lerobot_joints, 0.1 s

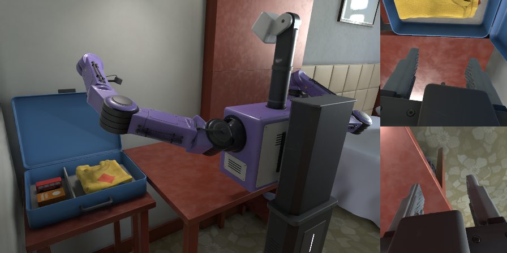R joints 123 109 86 128 -6 -164 106, 300 -450 232, 0 0 -100, -18 -98 0, 60. L joints 141 70 55 77 -15 -134 140, 478 474 294, -1 -22 -98, 99 -11 2, 66. Torso joints 620. Base. Camera -493 684 587, 80 -50 -32, -52 -85 4
{"right_j1.pos": 123.2, "right_j2.pos": 108.8, "right_j3.pos": 86.2, "right_j4.pos": 127.6, "right_j5.pos": -6.3, "right_j6.pos": -164.3, "right_j7.pos": 106.2, "right_grip.pos": 64, "left_j1.pos": 140.7, "left_j2.pos": 70.5, "left_j3.pos": 54.8, "left_j4.pos": 77.4, "left_j5.pos": -15.2, "left_j6.pos": -133.6, "left_j7.pos": 140.2, "left_grip.pos": 70, "t1.pos": 620.3, "forward.pos": 0.0, "left.pos": 0.0, "turn_left.pos": 0.0}

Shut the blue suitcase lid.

{"right_j1.pos": 123.2, "right_j2.pos": 108.8, "right_j3.pos": 86.2, "right_j4.pos": 127.6, "right_j5.pos": -6.3, "right_j6.pos": -164.3, "right_j7.pos": 106.2, "right_grip.pos": 64, "left_j1.pos": 141.6, "left_j2.pos": 70.0, "left_j3.pos": 55.9, "left_j4.pos": 79.7, "left_j5.pos": -21.1, "left_j6.pos": -130.2, "left_j7.pos": 141.4, "left_grip.pos": 70, "t1.pos": 620.3, "forward.pos": 0.1, "left.pos": 0.0, "turn_left.pos": 0.0}
